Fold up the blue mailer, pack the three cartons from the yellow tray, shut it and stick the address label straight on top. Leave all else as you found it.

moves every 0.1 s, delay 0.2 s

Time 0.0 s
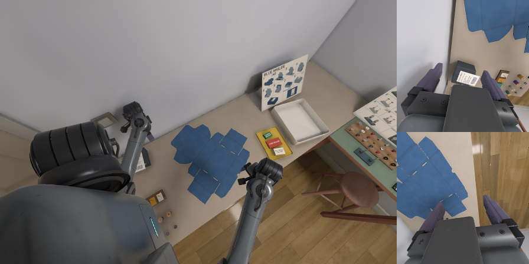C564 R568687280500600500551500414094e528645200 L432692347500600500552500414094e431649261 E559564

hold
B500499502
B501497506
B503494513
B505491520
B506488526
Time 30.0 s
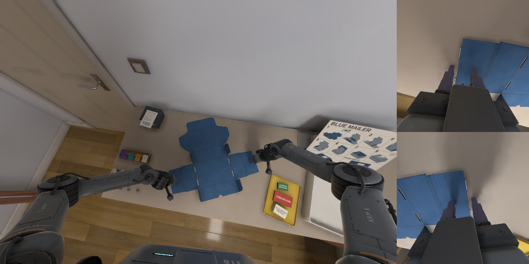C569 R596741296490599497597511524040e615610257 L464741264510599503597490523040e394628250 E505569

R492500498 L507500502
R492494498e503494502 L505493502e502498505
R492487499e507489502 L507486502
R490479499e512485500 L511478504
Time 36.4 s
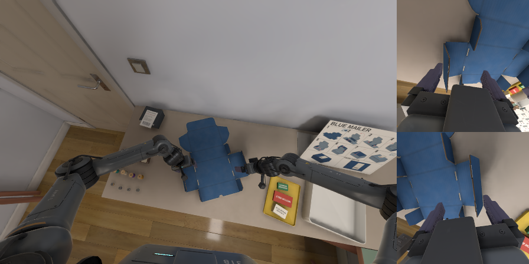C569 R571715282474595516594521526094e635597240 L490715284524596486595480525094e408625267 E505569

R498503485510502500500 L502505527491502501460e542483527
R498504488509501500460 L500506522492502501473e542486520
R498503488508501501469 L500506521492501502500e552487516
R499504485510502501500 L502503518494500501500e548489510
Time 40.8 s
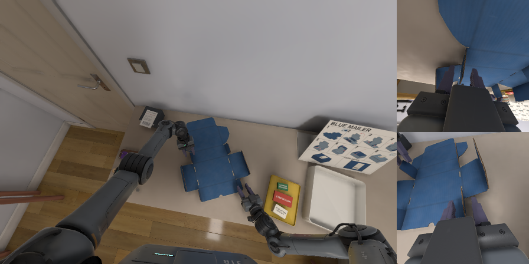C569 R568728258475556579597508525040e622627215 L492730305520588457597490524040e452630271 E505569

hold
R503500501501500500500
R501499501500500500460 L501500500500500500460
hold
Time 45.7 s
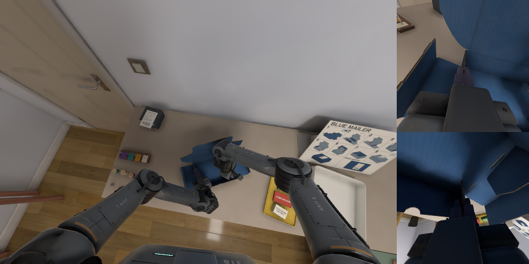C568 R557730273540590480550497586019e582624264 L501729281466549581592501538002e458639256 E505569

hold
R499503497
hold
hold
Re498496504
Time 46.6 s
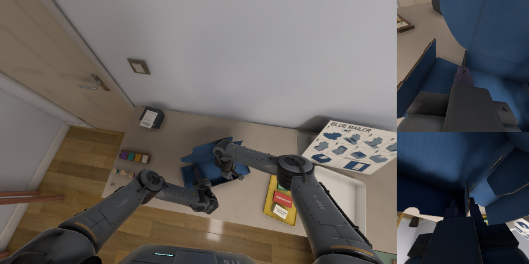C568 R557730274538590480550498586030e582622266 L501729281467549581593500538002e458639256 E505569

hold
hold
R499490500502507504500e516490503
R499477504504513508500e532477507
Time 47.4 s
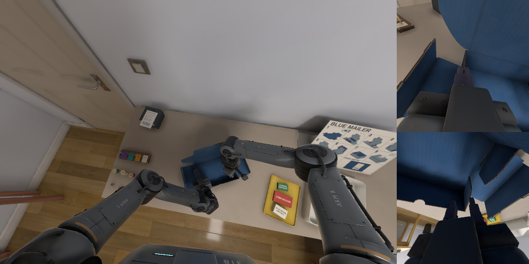C569 R557721276524595480565499576030e592611271 L501729280467548581593500538002e458639256 E505569

R508489512500513511540
R508491512500512512540
R509493513500513512540
R510493512500513512540
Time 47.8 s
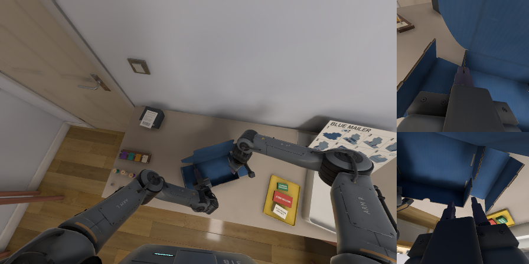C569 R559715281504598479578510562047e607605267 L501729280467548581593500538002e459639256 E505569

R509492513500513512500
R509492513500513512500
R509492513500512512500
R510493512500512512500
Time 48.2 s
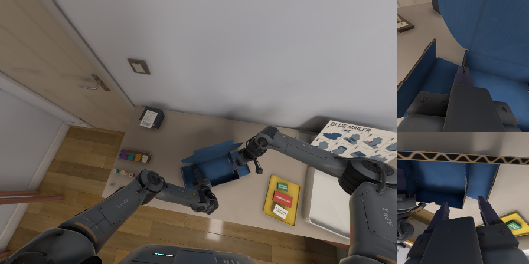C569 R563711287482596480586525545074e618602260 L501729280467548581593500538002e459639256 E505569

R509493512499513512500
R510495512499512512500
R512502510498509513500
R515510508497506515500
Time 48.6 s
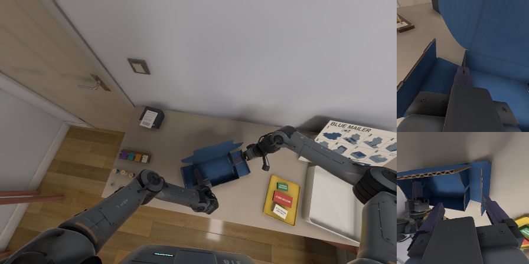C569 R567708293462591485587541528094e625601253 L501729280467548581593500538002e459639256 E505569

R516519506497503516500
R517525504497501516500
R512530502497500514500
R505533501497501510500e456525523
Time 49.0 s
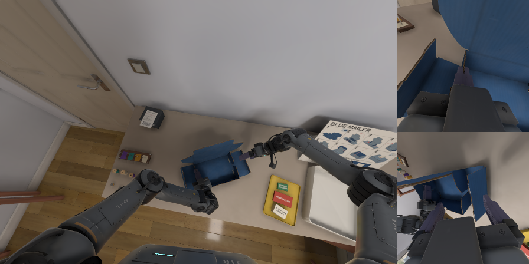C569 R574713296441579485577561520094e624605251 L501729280467548581593500538002e458639256 E505569

R494534499498501505500e460524515
R487532497500500501500e467522506
R484524495
R485513495
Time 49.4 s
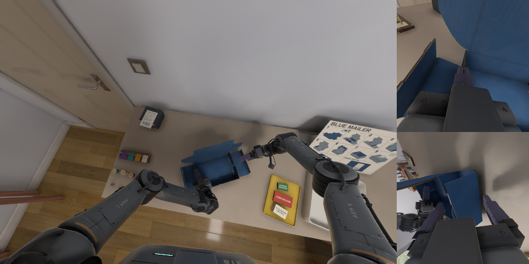C569 R574727297431570482568571517094e606615260 L501729280467548581593501538002e458639256 E505569

R492505498
hold
hold
hold
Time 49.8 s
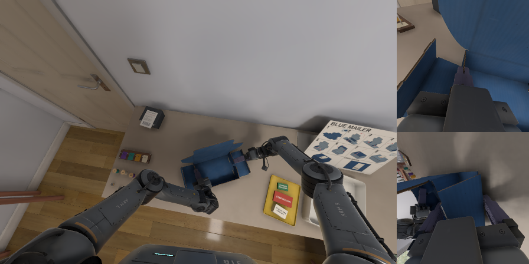C569 R569732295431571482568571518094e600620259 L501729280467548581593500538002e459639256 E505569

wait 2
R494491497500500501500
R488482495499500502500
R486478496
R483479496
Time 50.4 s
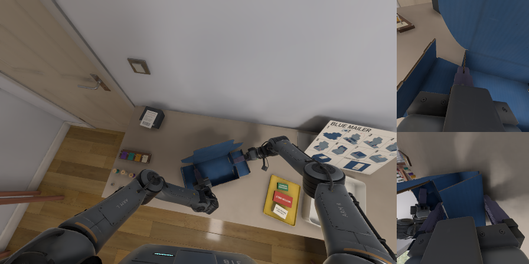C569 R568731295431570482568571517094e603619259 L501729280467548581592500538002e459639256 E505569

R480482495
R478485494
R475489493
R476494493
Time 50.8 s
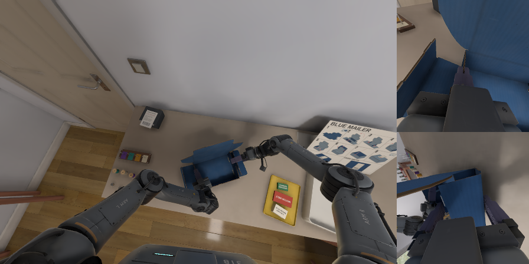C569 R561722293431570482568572517094e613614255 L501729280466548581592501538002e458639256 E505569

R485498496
R495499499
hold
R500500499501500501460
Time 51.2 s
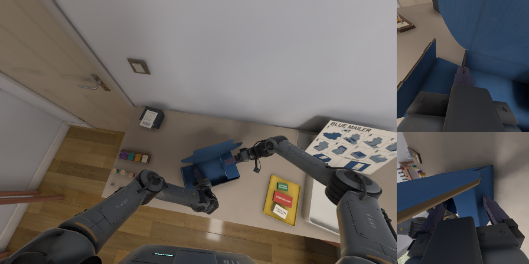C569 R552719291431570482568572517094e615614253 L501729280466548581592501538002e459639255 E505569

R500501499500500500460
R500501499500500500460
hold
R499500498500500501465
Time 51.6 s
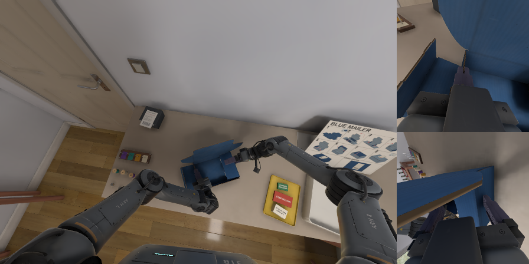C569 R552719291431570482568572517094e615614253 L501729280466548581592500538002e458639256 E505569

R495499498
hold
hold
R492500497499500501494
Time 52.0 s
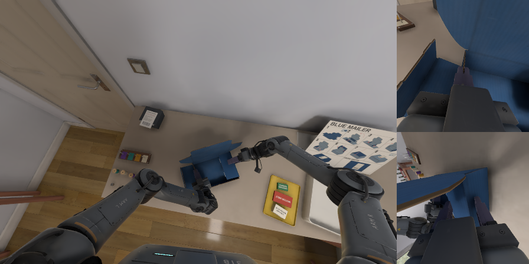C569 R554719291432571483569570518055e616614252 L501729280467549581592498538003e458639256 E505569

R495506497500500496500
R497512498502500490500
R499514499504500487500
R500512499505501486491
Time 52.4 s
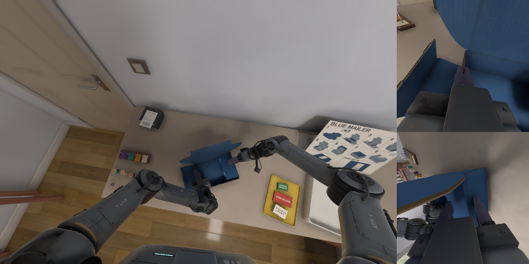C569 R554720291435574483572567518050e616613253 L501729280467549581592499539003e458639256 E505569

R500509499506502486500
R498507499507502487492
R499509499509503488500
R498510498510503489500e504502494
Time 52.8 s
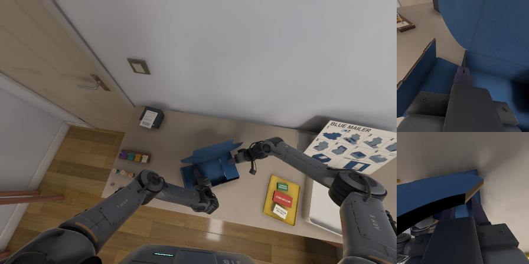C569 R555725292453588490585548522041e617613252 L501729280466548581592500539002e458639255 E505569

R499512498511503490500e502504494
R499513498513503491492e502506491
R500513498514503492500
R498513497513502493500
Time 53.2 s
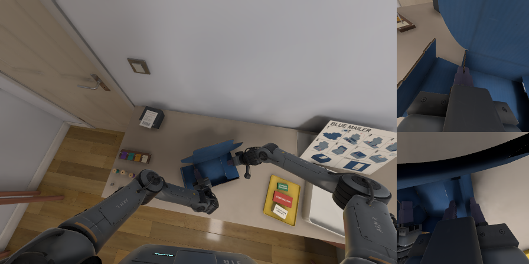C569 R556728292470595506593528524034e619613249 L501729280466548581592500539002e458639255 E505569

R499514498513502494500
R501515498514502495492
R503517498515501495500
R502518497514501496500
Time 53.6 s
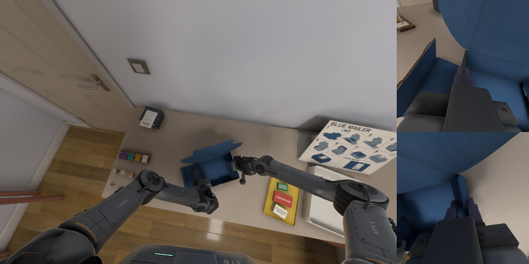C569 R556732293482595527596511525027e620616245 L501729280466549581592500539002e458639255 E505569

R502514496509501497500
R502509496503500499490
R502507497500500500490
R500506496500500499492
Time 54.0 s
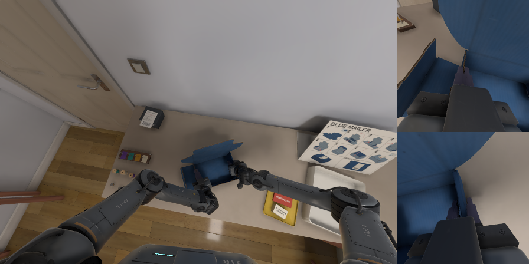C569 R558736293488588545597501525021e619621240 L501729280466548581592500538002e458639255 E505569

R500506496500501499492
R500505496500501499492
hold
hold
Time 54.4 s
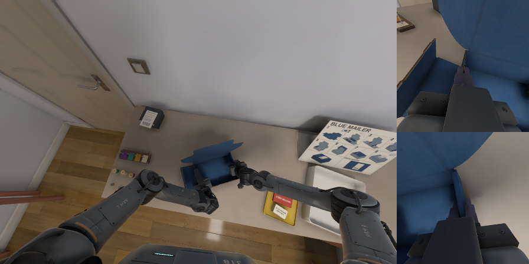C568 R558736293487588545597501525015e619621240 L501729280466548581592500538002e458639255 E505569

hold
R500505496
hold
R500505496500501500493
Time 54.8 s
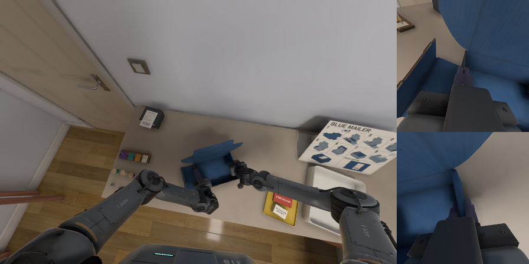C568 R558736293488588545597501525015e619621240 L501729280466548581592500538002e458639255 E505569

R500505496500501500493
R500505496500501499493
hold
hold
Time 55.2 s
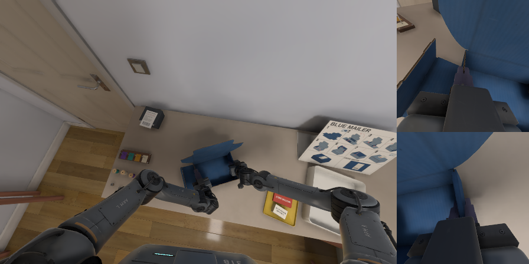C568 R558736293487588545597501526013e619621240 L501729280466548581592500538002e458639255 E505569

hold
hold
hold
R499507497
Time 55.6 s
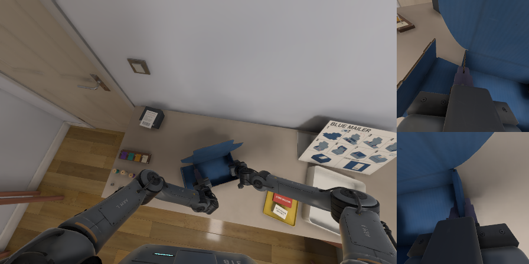C568 R558736293488588545596500526013e619621240 L501729280466548581592500538002e458639255 E505569

R499510497
R499513497
R499515496500502500507
R499516496
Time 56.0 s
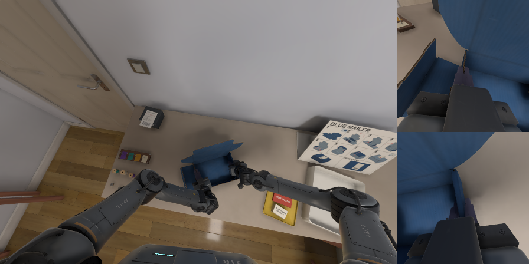C568 R558737293488588545596500526013e619621240 L501729280466548581592500538002e458639255 E505569

hold
hold
hold
R499512496
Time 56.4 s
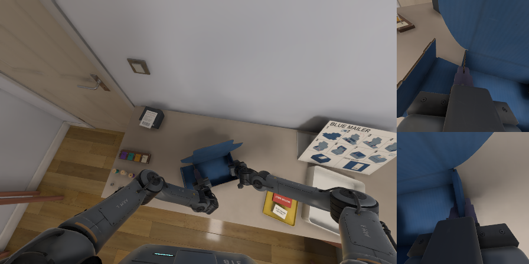C568 R558737293488588545597500526015e618621240 L501729280466548581592500538002e458639255 E505569

R499513496
R499514496
R499515496
R499515496
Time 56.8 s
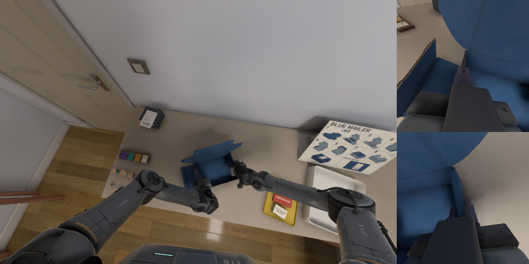C568 R558739293488588545597500526014e618622240 L501729280466548581592500538002e458639255 E505569

R499515496
R499515497
R499515497501500500509
R499515497
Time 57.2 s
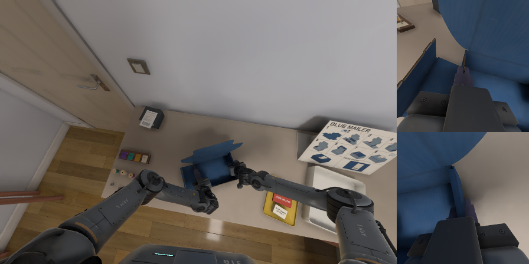C568 R558739293488589544597500525014e617622240 L501729280466548581592500538002e458639255 E505569

R499515497
R499515497
R499515498
hold
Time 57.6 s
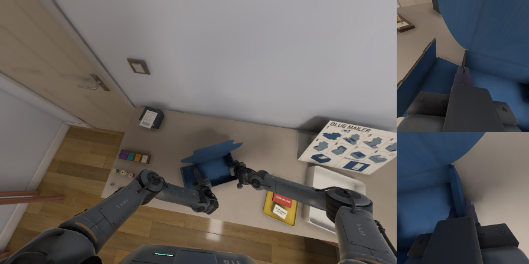C568 R558740293489589543597500525015e617623240 L501729280466548581592500538002e458639255 E505569

R499515498
hold
hold
R499511498
